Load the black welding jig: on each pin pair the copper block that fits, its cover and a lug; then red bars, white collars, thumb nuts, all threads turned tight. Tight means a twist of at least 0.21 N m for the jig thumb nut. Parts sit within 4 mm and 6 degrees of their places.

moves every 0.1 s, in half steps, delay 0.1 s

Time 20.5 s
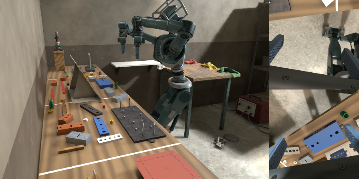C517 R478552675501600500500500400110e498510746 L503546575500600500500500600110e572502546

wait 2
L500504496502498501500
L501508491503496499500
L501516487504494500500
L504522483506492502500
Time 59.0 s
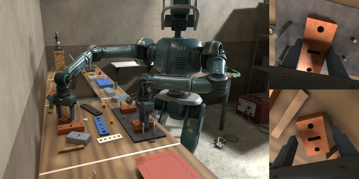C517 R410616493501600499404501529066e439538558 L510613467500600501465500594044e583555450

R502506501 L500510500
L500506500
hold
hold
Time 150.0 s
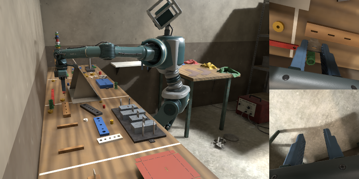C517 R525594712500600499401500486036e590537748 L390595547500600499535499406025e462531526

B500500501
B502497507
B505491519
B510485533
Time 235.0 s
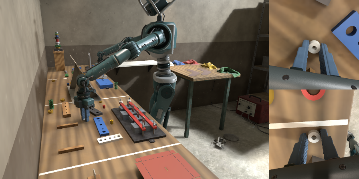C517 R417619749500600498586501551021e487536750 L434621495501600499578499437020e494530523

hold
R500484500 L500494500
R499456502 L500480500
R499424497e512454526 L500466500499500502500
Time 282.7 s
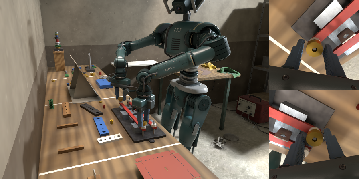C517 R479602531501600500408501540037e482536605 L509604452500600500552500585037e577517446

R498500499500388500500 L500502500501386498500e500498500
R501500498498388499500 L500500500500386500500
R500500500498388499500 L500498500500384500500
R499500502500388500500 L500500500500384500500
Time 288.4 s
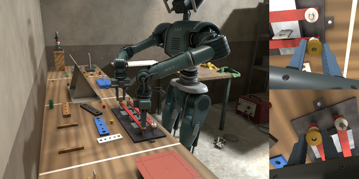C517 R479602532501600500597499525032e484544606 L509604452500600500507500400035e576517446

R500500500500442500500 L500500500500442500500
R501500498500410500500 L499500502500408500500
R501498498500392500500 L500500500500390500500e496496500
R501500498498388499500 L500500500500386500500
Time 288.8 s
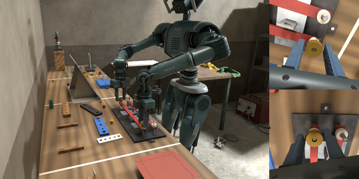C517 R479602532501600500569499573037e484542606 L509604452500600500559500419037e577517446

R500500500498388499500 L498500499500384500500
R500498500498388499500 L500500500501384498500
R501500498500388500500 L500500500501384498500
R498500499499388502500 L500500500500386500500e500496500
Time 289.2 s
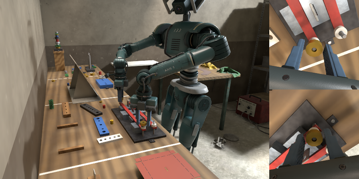C517 R479602531502600500506500600037e483540606 L509604452500600500598500479037e577517446

R500500500498388499500 L500500500498386499500
R500500500498388499500 L500500500500384500500
R500500500498388499500 L500502500500384500500
R500498500499388502500 L500500500500386500500e503498499
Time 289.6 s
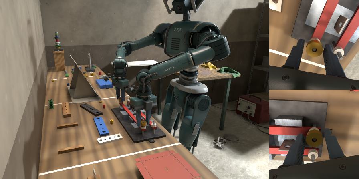C517 R479602531502600500432501574037e482537605 L509604452500600500582500557037e577517446

R500500500499388502500 L500498500501386498500
R500500500500390500500 L500498500501384498500
R500500500498390499500 L500502500501384498500e500498500
R500500500498388499500 L500502500500384500500
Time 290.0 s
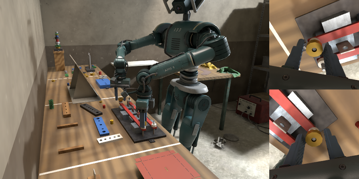C517 R479602531502600500400502493037e481534605 L509604452500600500504500600037e577518446

R500500500500388500500 L500500500498386499500
R500500500500388500500 L502500501498386499500e500498500
R500500500498388499500 L500500500500384500500
R499500502498388499500 L498500499500384500500
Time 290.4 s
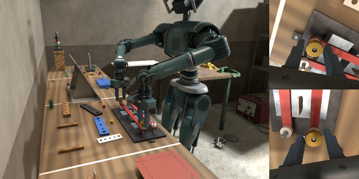C517 R479602531502600500436501424037e481532605 L509604452500600500429500571037e577517446

R500500500500388500500 L500500500500384500500
R501500498499388502500 L500500500500386500500e503496499
R501500498497388501500 L500500500500386500500
R499500502500388500500 L500498500500384500500
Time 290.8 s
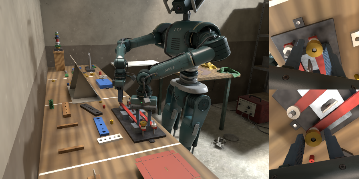C517 R480602531502600499510499401037e481530604 L509604452500600500400500496037e577518446

R497500501500388500500 L500500500500384500500e503498499
R501500498500390500500 L500500500500384500500
R501500498500390500500 L500500500500386500500
R500500500500396500500 L500500500501392498500
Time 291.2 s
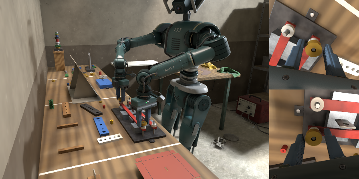C517 R479602531502600500571499430037e481529604 L509604452500600500428500431037e577518446

R499500502500432500500 L500500500500430500500e500496500
R500500500500472500500 L500500500500472500500
hold
R500500500
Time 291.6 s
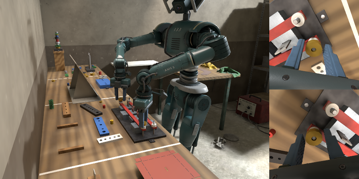C517 R479602531502600500593498464037e481528604 L509604452500600500462500408037e577517446

R500500500500502500463 L500500500500502500463
R500498500500508500500 L500500500500508500500
R500500500500522500500 L500500500500522500500
R500500500500556500500 L498500499500558500500
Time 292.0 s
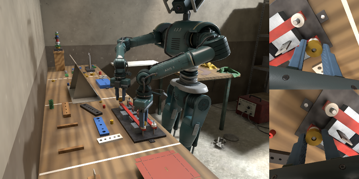C517 R479602531502600500592499460029e481529604 L509604452501600500458500409029e577517446

R500500500500590500500 L498500499500592500500
R500500500500608500500 L498500499499612502500e503498499
R500500500500612500500 L500500500501616503500
R500500500500612500500 L500500500502616501500
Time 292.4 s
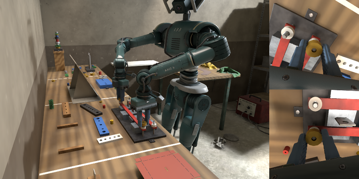C517 R479602532501600500542499409028e481530604 L509604452500600500407500463028e577518446

R501500498500612500500 L500500500500614500500e500496500
R501500498501612498500 L500500500500614500500
R501500498501612498500 L500500500500616500500
R501500498500612500500 L500500500502616501500e503498499
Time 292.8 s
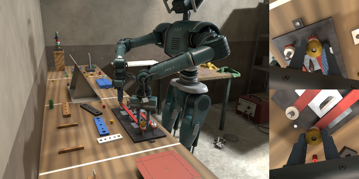C517 R479602532502600500464501407028e481531604 L509604452501600500410501543028e577518446

R502500497500612500500 L500500500502616501500
R502500497502612501500 L500500500500616500500
R500500496502612501500 L500500500500616500500e503498499
R500500496502610501500 L500500500502614501500
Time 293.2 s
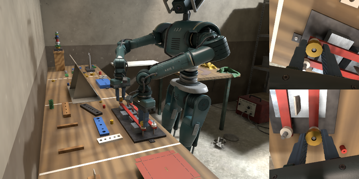C517 R479603532502600500412502452027e481532605 L509604452501600500460500592028e577518446

R500500496500612500500 L500500500502614501500
R500500496500612500500 L501500498500616500500e503496499
R499500494500612500500 L501500498500616500500
R498500496500612500500 L501500498500616500500
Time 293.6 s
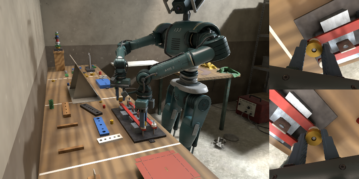C517 R480603532502600500404502529027e481534605 L509604452500600500541500591028e577518446

R498500496502612501500 L501500498500616500500e503496499
R498500496502612501500 L501500498500614500500
R498500496502612501500 L501500498500614500500
R497500498502612501500 L501500498500616500500e503498499
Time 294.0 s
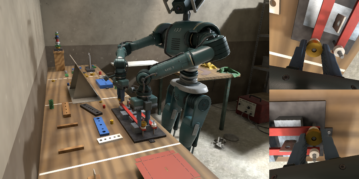C517 R480603532502600500463501593027e482537606 L509604452501600500597499523028e576518446

R497500498502612501500 L501500498500616500500
R497500498502612501500 L499500497500616500500
R496500500503612499500 L499500497502616501500e503496499
R497502501503612499500 L499500497502616501500
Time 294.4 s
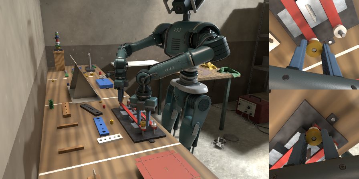C517 R480603531502600499532500595027e483539606 L509605452501600500588499452028e576518446

R497502501503612499500 L499500497499614502500
R497502501503612499500 L499500497499614502500e503498499
R499502502503606499500 L499500497502608501500
R499502502503568499500 L498500499500570500500
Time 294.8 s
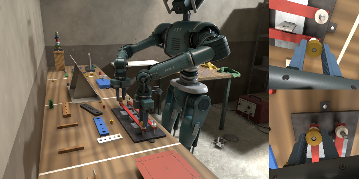C517 R480603531501600499593499536027e484543606 L509605452501600500517500401028e576517446

R499502502504528498500 L498500499500528500500
hold
hold
R499502502501492498510 L498500499500492500510
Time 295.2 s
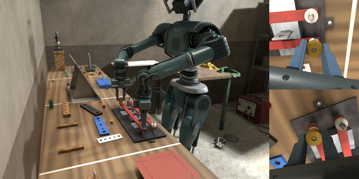C517 R479603531501600500597499524027e484543606 L509605452501600500504500400028e576517446

R499502502501478498500 L498500499500478500508
R500500500500444500500 L500500500500442500500
R501498498500410500500 L502500501500408500500e503496499
R501498498498392499500 L502500501500390500500
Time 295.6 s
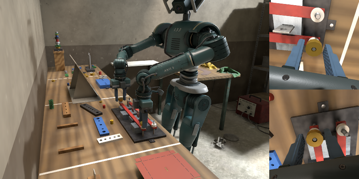C517 R479603531501600500587499549037e484543606 L509605452501600500532500405036e576518446

R500498500498388499500 L499500502500386500500
R499500502500388500500 L500502500498384499500e500498500
R500500500500388500500 L500500500498386499500
R501500498498388499500 L500500500500386500500
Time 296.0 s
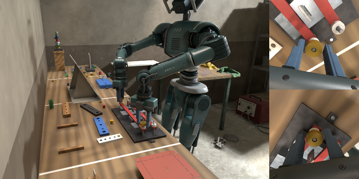C517 R479603532502600500516499599037e483539605 L509605452500600499595500468036e576517446

R500498500498388499500 L500500500500386500500e503498499
R500500500497390501500 L500500500500384500500
R500500500499390502500 L499498502500384500500
R500500500500388500500 L500500500501386498500e500498500
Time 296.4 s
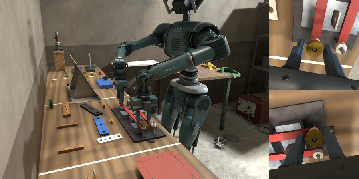C517 R479603531502600500449501586037e482537605 L509605452500600500592500538036e577517446

R501500498500388500500 L500500500501386498500
R498500499498388499500 L500500500500386500500
R500500500498388499500 L500502500500386500500
R500498500498390499500 L500500500500384500500e500496500
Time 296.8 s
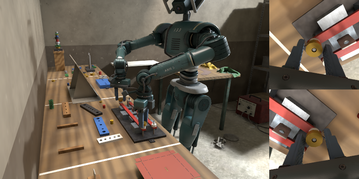C517 R479603531502600500401502513037e481534605 L509605452500600500526500597036e577518446

R500500500500390500500e500498500 L500500500500384500500
R500500500499388502500 L500500500500386500500
R500502500498388499500 L500502500501386498500e500498500
R500498500498390499500 L500498500501386498500
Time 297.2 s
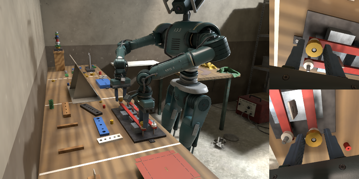C517 R479603531501600500415501447037e481534605 L509605452500600500456500590036e577518446

R500500500500390500500 L500498500500386500500
R500500500499388502500 L500500500500384500500
R500500500500388500500 L500502500500384500500e500500500
R500500500498388499500 L500500500500386500500
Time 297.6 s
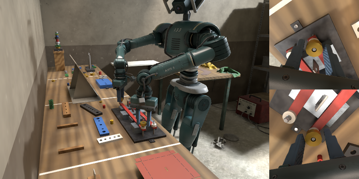C517 R479603531502600500488500401037e481531604 L509605452500600500402500518036e577518446

R500500500498388499500 L500500500500386500500
R499500502500390500500 L500500500501384498500e500498500
R500498500499390502500 L501500498501384498500
R498500499499388502500 L500500500500386500500
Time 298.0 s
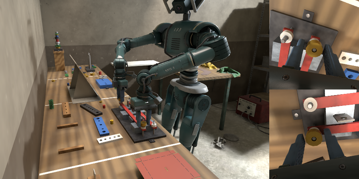C517 R479603531502600500563499422037e481530604 L509605452500600500420500440036e577518446

R500500500500396500500 L500500500498394499500
R500500500500432500500 L500500500500432500500
L500500500500472500500
R500500500500496500500
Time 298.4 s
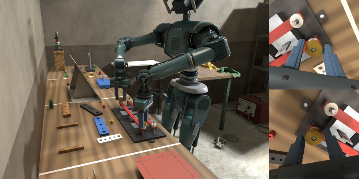C517 R479603531502600500593498462037e480529604 L509605452500600500459500409036e577518446

R500500500
R500500500500502500463 L498500499500502500464
R500500500500508500500 L498500499500508500500
R500500500500522500500 L500500500500522500500e493492500
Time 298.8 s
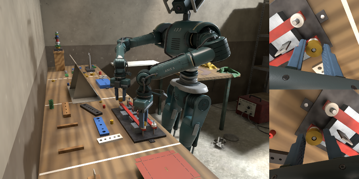C517 R479603531502600500592498461030e481529604 L509605452501600500459500409029e577518446

R500500500500556500500 L500500500500558500500
R500500500501588498500 L500500500500592500500
R500500500501606498500 L500500500500610500500
R500500500500612500500 L500500500500614500500e497498501
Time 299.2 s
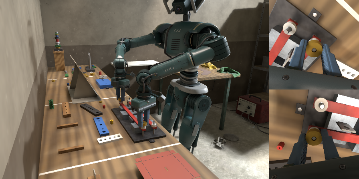C517 R479603531502600500566499425027e480530604 L509605452501600500422500438028e577518446

R500502500500612500500 L500500500500614500500
R500502500501612498500 L500500500502616501500
R501502498501612498500 L500500500502616501500
R501502498503612499500 L500500500500614500500e503496499
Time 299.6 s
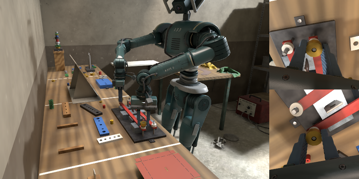C517 R479603532502600499491500400027e481531605 L509605452500600500401500515027e577518446

R501502498503610499500 L500500500500614500500
R501502498501610498500 L500500500500616500500
R499502497500612500500 L500500500500616500500e503496499
R499502497500612500500 L500500500502614501500
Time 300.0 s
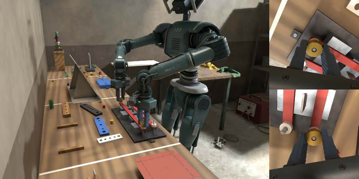C517 R479603532501600500423501436027e481532605 L509605452501600500444501583027e577518446

R499502497501612498500 L500500500502614501500
R499502497501612498500 L500500500502616501500e503498499
R499502497500612500500 L500500500502616501500
R498502496500610500500 L500500500502614501500
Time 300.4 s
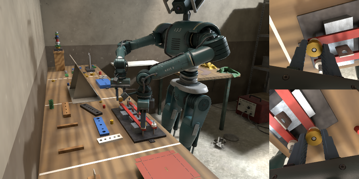C517 R479603532502600500401502511027e481534605 L509605452501600500522500597027e576518446

R498502496500610500500 L500500500502614501500e503498499
R498502496500612500500 L500500500502616501500
R498502496502612501500 L500500500500616500500
R497502498503612499500 L500500500500614500500e503498499
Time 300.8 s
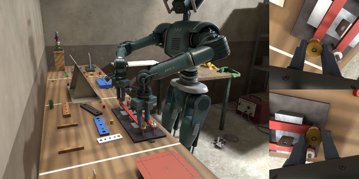C517 R480603532501600500438501578027e482536606 L509605452500600500587500550027e576518446

R497502498501612498500 L500500500502614501500
R497502498502612501500 L500500500502616501500
R497502498502612501500 L500500500500616500500e503496499
R496502500502612501500 L500500500500614500500
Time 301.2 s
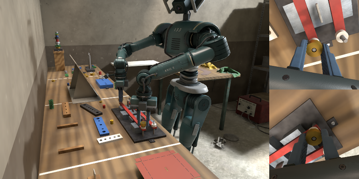C517 R480603532502600500513500599027e483539606 L509605452500600500596499471027e577518446

R497502501502612501500 L500500500502614501500
R497502501503612499500 L500500500502616501500e503496499
R497502501503612499500 L500500500502616501500
R497502501503604499500 L500500500502606501500
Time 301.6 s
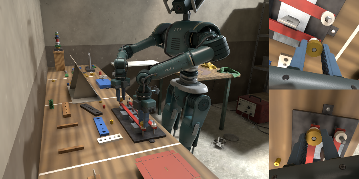C517 R480603531502600499585499552027e484543606 L509605452501600499534499406027e576517446

R499502502503568499500 L500500500502568501500
R499502502 L500500500502528501500
hold
hold
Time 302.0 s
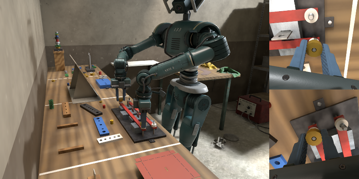C517 R479603531501600499597499524027e485544606 L509605452500600499504499400027e576518446

R499502502501492498510 L500500500500492500510
R499502502501478498500 L500500500500478500500
R499502502501444498500 L500500500502442501500e496494500
R501500498500410500500 L500500500502408501500
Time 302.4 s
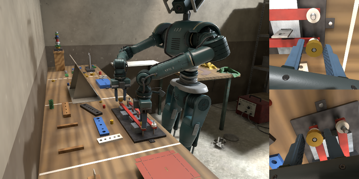C517 R479603532502600500594498535037e484544606 L509605452500600499515499401037e576518446

R501498498500392500500 L500500500500390500500
R501498498499390502500 L500500500501386498500
R500500500498390499500 L500500500501386498500
R499500502498390499500 L500500500500386500500e500498500
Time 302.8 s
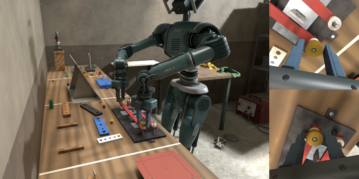C517 R479603531502600500536499593037e483541606 L509605452500600500586500449037e577518446

R500500500498390499500 L500500500498386499500
R500500500499388502500 L500500500498386499500
R500500500499388502500 L500500500500386500500e500502500
R500500500500390500500 L500500500500386500500
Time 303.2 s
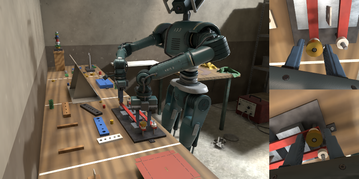C517 R479603532501600500458501591037e482538605 L509605452500600500596500527037e577518446

R500498500498390499500 L500500500500386500500
R500500500498390499500 L500500500501388498500e500498500
R500500500498390499500 L500500500500386500500
R500500500500390500500 L499500502500386500500
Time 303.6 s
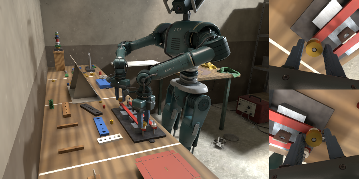C517 R479603532502600500410502544037e482536605 L509605452500600500555500583037e577518446

R500498500499388502500 L502500501500386500500e503498499
R501500498497388501500 L500500500500386500500
R500500500498390499500 L500500500500386500500
R500500500500390500500 L500500500501386498500e500498500
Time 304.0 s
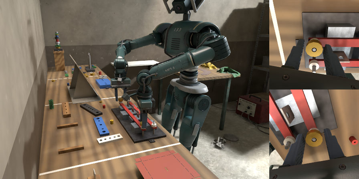C517 R479603532502600499406501466037e481534605 L509605452500600500477500597037e577518446

R500500500500390500500 L500500500501386498500
R500500500500390500500 L498500499500386500500
R498500499500390500500 L500500500500386500500e503500499
R500500500498388499500 L500500500500386500500
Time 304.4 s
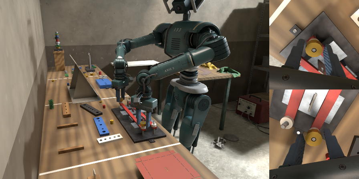C517 R479603532502600500457501410037e481532604 L509605452500600500413500550037e577518446

R500500500498388499500 L500500500500386500500
R499500502499390502500 L500500500500386500500e500498500
R500500500499390502500 L500500500500386500500
R501500498500390500500 L500500500500386500500
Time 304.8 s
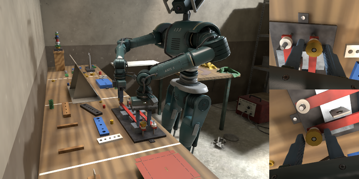C517 R479603532501600500544499410037e481530604 L509605452500600500408500462037e577518446

R500500500500390500500 L500500500501386498500
R500500500500396500500 L500500500501394498500e500498500
R499500502500432500500 L500500500500432500500
R500500500
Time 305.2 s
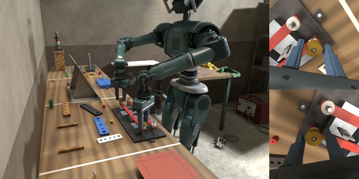C517 R479603532502600500589499454037e481529604 L509605452500600500451500413037e577518446

L502500501500496500500
hold
hold
R500500500500508500463 L500500500500508500463
R500500500500522500500 L500500500500522500500
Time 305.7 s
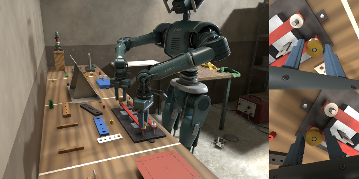C517 R479603532502600500591499459037e481529604 L509605452500600500455500411037e577518446

R500500500500554500500 L500500500500556500500
R500500500500588500500 L500500500500590500500
R500500500500606500500 L500502500500610500500e500496500
R500500500500610500500 L500502500500614500500
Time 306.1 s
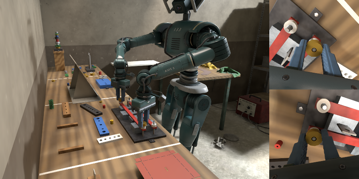C517 R479603532501600500563499422027e481530604 L509605452500600500420500441029e577518446

R500500500500610500500 L500502500500614500500
R500500500501610498500 L500502500499614502500e503498499
R501500498501610498500 L500502500499614502500
R501500498501610498500 L500502500500614500500
